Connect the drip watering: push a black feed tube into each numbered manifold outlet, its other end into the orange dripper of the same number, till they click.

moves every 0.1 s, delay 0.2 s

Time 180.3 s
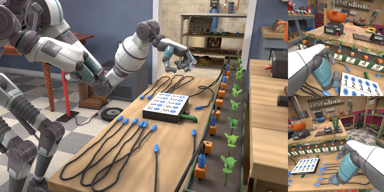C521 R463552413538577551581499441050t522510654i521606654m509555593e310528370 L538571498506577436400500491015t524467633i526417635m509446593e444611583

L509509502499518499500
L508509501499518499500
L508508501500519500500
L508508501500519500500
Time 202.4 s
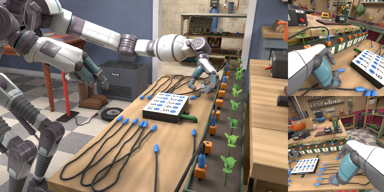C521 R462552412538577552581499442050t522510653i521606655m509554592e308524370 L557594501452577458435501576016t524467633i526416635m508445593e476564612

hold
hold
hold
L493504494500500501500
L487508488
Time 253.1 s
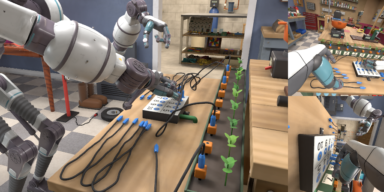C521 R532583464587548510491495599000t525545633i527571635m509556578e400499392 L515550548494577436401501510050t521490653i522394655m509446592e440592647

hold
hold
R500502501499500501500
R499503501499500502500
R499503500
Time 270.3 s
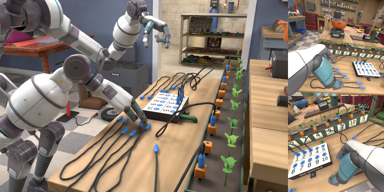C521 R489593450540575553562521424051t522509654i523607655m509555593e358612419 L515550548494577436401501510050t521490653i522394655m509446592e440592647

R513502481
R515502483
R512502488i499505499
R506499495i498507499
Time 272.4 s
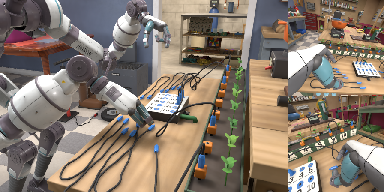C521 R500590429555577532548502412023t524526634i525585635m509555593e360610417 L515550548494577436401501510050t521490653i522394655m509446592e440592647

Rt500498499i500498500
Rt500504499
hold
Rt500505500
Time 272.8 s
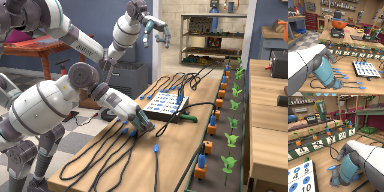C521 R501594428557577528545499411023t524526634i525584635m509554593e358611418 L515550548494577436401501510050t521490653i522394655m509446592e440592647

Rt500503499i500496499m500500499
Rt500501500i500499500m500501500e502507511
Rt500501499i500498499e506515524
Rt500500501i500502500e508519532
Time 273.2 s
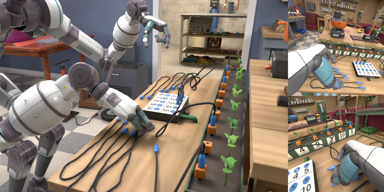C521 R501594428557577528545499411016t524532633i526583635m509554593e358611419 L515550548494577436401501510050t521490653i522394655m509446592e440592647

R500501500500500500500e509518534
R500501500e510516535
Re510515536
Re511513537
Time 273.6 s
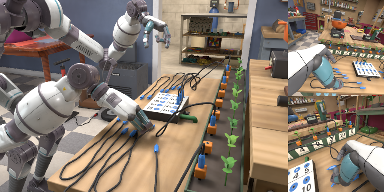C521 R501594428557577529546499411016t524533634i526583635m509555593e361618430 L515550548494577436401501510050t521490653i522394655m509446592e440592647

Rt500500499e512511537
Re513510537
Re514508537
R500501501e514506538
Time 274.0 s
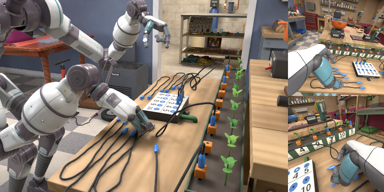C521 R501594428557576529546500411016t524533634i526584635m509555593e366624446 L515550548494577436401501510050t521490653i522394655m509446592e440592647

Re514504538
Re511503528
hold
hold
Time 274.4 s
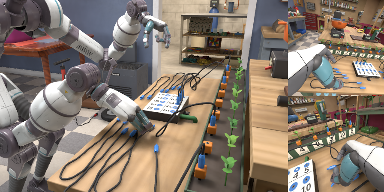C521 R501594428558576529546500411016t524533633i526584635m509555593e371627462 L515550548494577436401501510050t521490653i522394655m509446592e440592647

hold
hold
hold
R508504504e500498491
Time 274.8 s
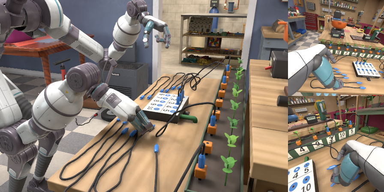C521 R501594428558577529545499411016t524533633i526584635m509555593e373627465 L515550548494577436401501510050t521490653i522394655m509446592e440592647

R515507507500499500500e499496482
R512510505e496497481
R506510502e492499486
R501510501e491500488
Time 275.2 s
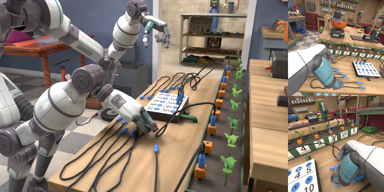C521 R505596430557577529546499411016t524533633i526584635m509555593e373626461 L515550548494577436401501510050t521490653i522394655m509446592e440592647

R500509500e491500489
Re494500493
R500503500t499500501
Rm500499500
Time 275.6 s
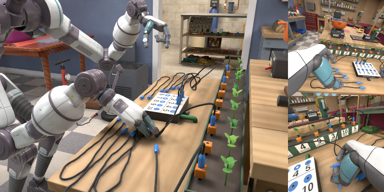C521 R505599430557577529546499411016t525533633i526584635m509555593e369626456 L515550548494577436401501510050t521490653i522394655m509446592e440592647

hold
hold
Rt498499501i499500501
Rt499502501i500498501
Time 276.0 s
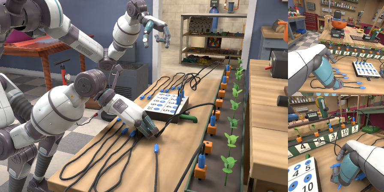C521 R505599430557577529546499411015t525533633i526584635m509554593e369626455 L515550548494577436401501510050t521490653i522394655m509446592e440592647

Rt499504500i500495500
Ri501495500
Rt499504500i501495500
Ri501495500
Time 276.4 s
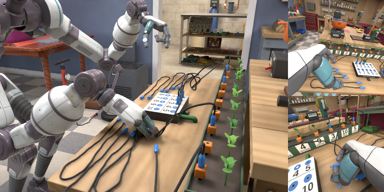C521 R505599430557576529546499411012t525535633i526580635m509554593e369626455 L515550548494577436401501510050t521490653i522394655m509446592e440592647

Ri501495500
Rt498502500i500495500
Rt498503500i500495500
Rt498504500i500495500
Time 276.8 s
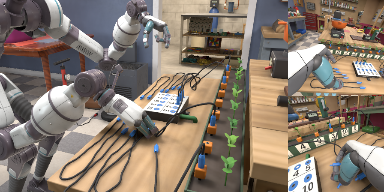C521 R505599430557576529546499411006t526537633i527574636m509554593e369626455 L515550548494577436401501510050t521490653i522394655m509446592e440592647

Rt499501499i501498499
Rt499506498i501494497m500500498
Rt500510496i502490495m500499496
R500501499t500512496i502489495
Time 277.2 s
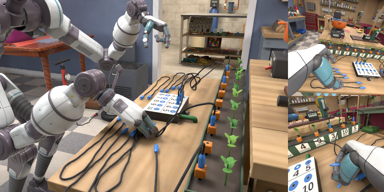C521 R505599430557576529546499411003t525539633i527571636m509554593e369626455 L515550548494577436401501510050t521490653i522394655m509446592e440592647

R500499499t500511496m500500496e499498492
R501496500t500512495i502491495m500500496e498496486
R500493500500500500500m500500496e499494484
R500490500t500508497i500494497m500500496e500494484
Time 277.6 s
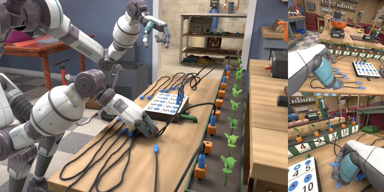C521 R505599430557577529546499411000t525541633i528568635m509553587e368626454 L515550548494577436401501510050t521490653i522394655m509446592e440592647

R500490500t500505498i500496499m500500496e501494483
R500489500m500500496e502494485
R500489500m500501497e504495490
R500490500i500495497
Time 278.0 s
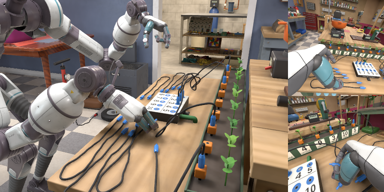C521 R505596430557577529546499411000t525541634i528568635m509553582e368623447 L515550548494577436401501510050t521490653i522394655m509446592e440592647

R500494500
Rm500502499
hold
hold
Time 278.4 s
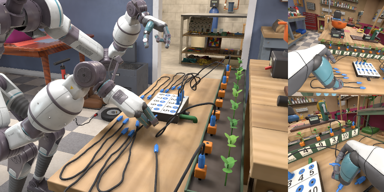C521 R505592430557577529546499411001t525541633i527568635m509555579e370622444 L515550548494577436401501510050t521490653i522394655m509446592e440592647

R498496501497497499500t500506497
R496492503493494498500i501494497
R496491503489492496500t501507497
R498492503487490495500
R501493503486489495500i501493497
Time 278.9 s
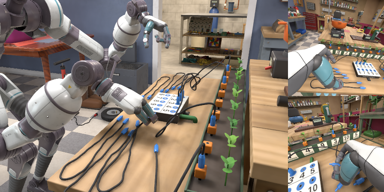C521 R504590431557578527551492414001t524541633i527568635m509556579e368622442 L515550548494577436401501510050t521490653i522394655m509446592e440592647

R502494504486488495500t501509496i502492496
R503495504487488495500t501510496i502491495
R504495504487489495500t501512495i502490494
R505494503487489495500t502513494i502489493
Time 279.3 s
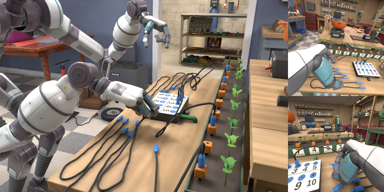C521 R505587432558579520563471428001t525541633i528568635m509556579e362620435 L515550548494577436401501510050t521490653i522394655m509446592e440592647

R506495504486488495500t501514494i502487493
R505495503486488495500
R505496504487489495500i502488493
R505495504487489494500t502514493e491486477
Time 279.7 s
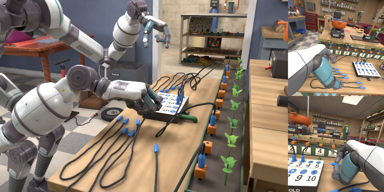C521 R507585434561578514571454447000t524542633i528568635m509556579e358617426 L515550548494577436401501510050t521490653i522394655m509446592e440592647

R506496504487488494500
R506495503486488495500
R506495504486489495500
R506496505487489495500
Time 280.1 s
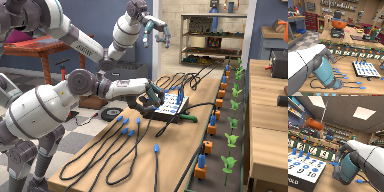C521 R510583435565576508574440471000t524543633i531567635m509556579e354611417 L515550548494577436401501510050t521490653i522394655m509446592e440592647

R506496506487488495500
R506495505486488495500
R505495505486488495500
R505496505487488495500
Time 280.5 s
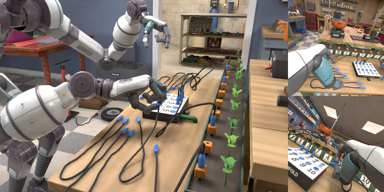C521 R513581437569572503572431497000t524543633i531567635m509556579e353603407 L515550548494577436401501510050t521490653i522394655m509446592e440592647

R505496506487488495500
R506496506487488495500t504512494i499488492
R506496506486488496500
R505496506486488496500
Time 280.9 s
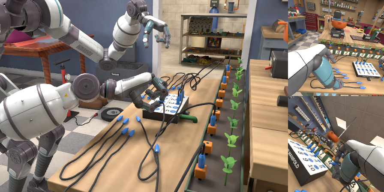C521 R515579440574567501565428523000t524543633i531567635m509556579e353592396 L515550548494577436401501510050t521490653i522394655m509446592e440592647

R505496507486488495500
R505497507487488495500
R505497507487489496500
R505497508486488496500
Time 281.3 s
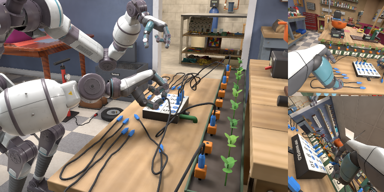C521 R517578443579562500554431549000t526543633i531567635m509556579e356576386 L515550548494577436401501510050t521490653i522394655m509446592e440592647

R505498508486488496500
R504498507487489496500
R504498508488490497500
R504498507488489497500
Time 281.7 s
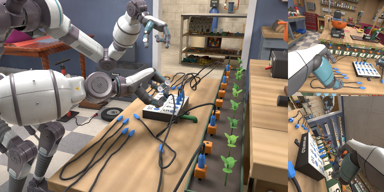C521 R520577446583556501540441570000t526542633i531567635m509556579e362556378 L515550548494577436401501510050t521490653i522394655m509446592e440592647

R504499508487489496500
R505499508486489496500
R505500510485488496500i499487492
R506500509485488496500t503512495i499488492m500500499
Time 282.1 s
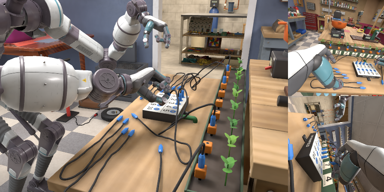C521 R521576449586551503524453585000t526542633i531567635m509556579e369535376 L515550548494577436401501510050t521490653i522394655m509446592e440592647

R505502509486489497500i500487492
R506502510486489497500
R507503510486489496500t502513494i497487491
R513507509490492497500i495487491
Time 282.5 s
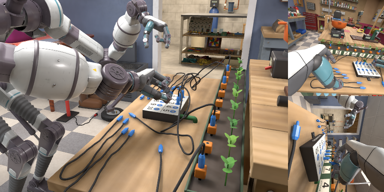C521 R524576452588546508506472596000t527542633i535566635m509556578e378519378 L515550548494577436401501510050t521490653i522394655m509446592e440592647

R519511508495496499500t503511495i495489492
R516510506t501506497i498494496
R508504502500500501500t500506498i501495497
R501500500
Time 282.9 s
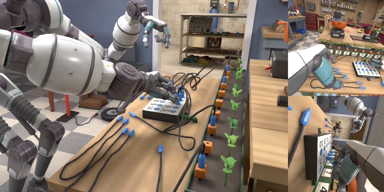C521 R530580456589544511496484599000t527542633i527567635m509556578e388512383 L515550548494577436401501510050t521490653i522394655m509446592e440592647

hold
hold
hold
hold
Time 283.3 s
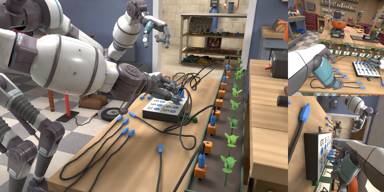C521 R531580456589545511496484599000t527542634i527568636m509556578e390513384 L515550548494577436401501510050t521490653i522394655m509446592e440592647

R499501500496499497500
R498502501492497494500
R498503501491496493500
R498503501491496493500
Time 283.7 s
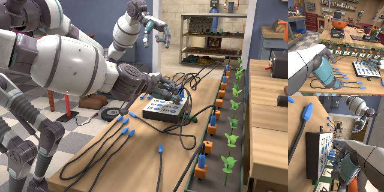C521 R531580457590543510494488599000t527542634i527568636m509556578e390513384 L515550548494577436401501510050t521490653i522394655m509446592e440592647

R498504500491497493500
R498504500491497493500
R498504501491496493500
R499503501492497494500t499505497i501494496
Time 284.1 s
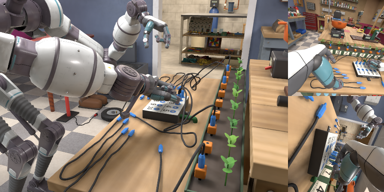C521 R530582457593534510488502599000t527542634i527568636m509556578e389514383 L515550548494577436401501510050t521490653i522394655m509446592e440592647

R500502500495498497500
R500500500498499499500
hold
hold
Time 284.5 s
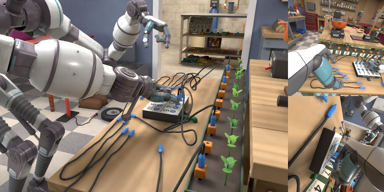C521 R530582457595529511485512598000t526541633i527568635m509556578e389516383 L515550548494577436401501510050t521490653i522394655m509446592e440592647

hold
hold
R499503500501500501500
R499505501
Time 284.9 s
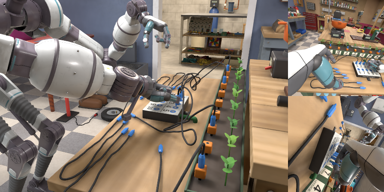C521 R530582457595529511485512598000t526541633i527568635m509556578e389515383 L515550548494577436401501510050t521490653i522394655m509446592e440592647

R499506501501501501500
R500504500
R500503499500500500500
R500502500e502499501
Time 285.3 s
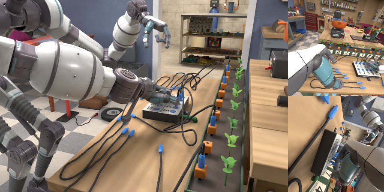C521 R529584457595530511485511598000t526541633i527568635m509556578e389517383 L515550548494577436401501510050t521490653i522394655m509446592e440592647

R499502500e502498501
Rt500507498i502492496
R498502499t500508497i502491494
R498502499t500510497i502490494
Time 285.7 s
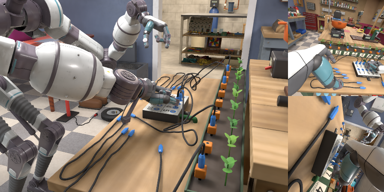C521 R529585457595530511485511598000t526541633i527568635m509556578e389516383 L515550548494577436401501510050t521490653i522394655m509446592e440592647

R498502499t501511496i502488493
R498502499t501512495i503487492
Ri503486491
hold
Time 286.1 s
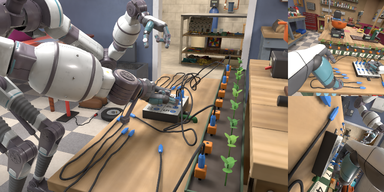C521 R528585457595530511485511598000t525542633i527568636m509556578e388517383 L515550548494577436401501510050t521490653i522394655m509446592e440592647

hold
Rt501514493i503484489m500500501
R499503499t502518491i504481486
R499503498501500501500t502519490i504480485
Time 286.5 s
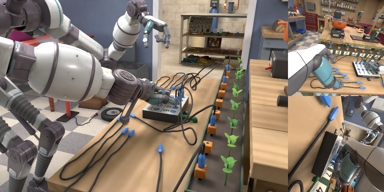C521 R528585457595529511485511598000t525542633i528568636m509556578e388517383 L515550548494577436401501510050t521490653i522394655m509446592e440592647

R500504498t503520490i505478485
R500506498503500502500
R500507498504500503500
R500507498
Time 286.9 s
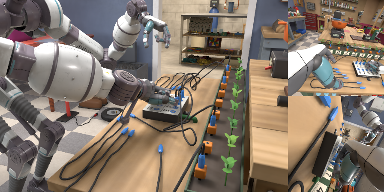C521 R528585457595530512485509598000t524543633i527568636m509556579e388517383 L515550548494577436401501510050t521490653i522394655m509446592e440592647

R500505498501500501500
R499504499
hold
hold
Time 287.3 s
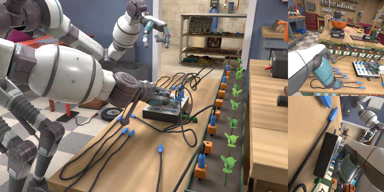C521 R528586457594532513485505599000t524543633i527568636m509556579e389518383 L515550548494577436401501510050t521490653i522394655m509446592e440592647

R500506499502500502500t504523488i506475481
R500508498504501503500t504527485i507472477
R499510498505501504500t505528484i507472476
R499511498506500504500i507471476
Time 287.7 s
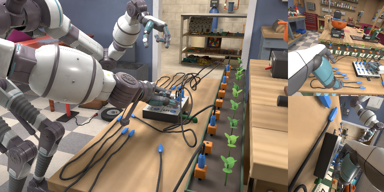C521 R528586457594533513485503599000t524543633i527568636m509556579e389518383 L515550548494577436401501510050t521490653i522394655m509446592e440592647

R500513499506500504500
R500515499505500504500t506529482i507472478
R500514499505500504500
R500515499505500504500
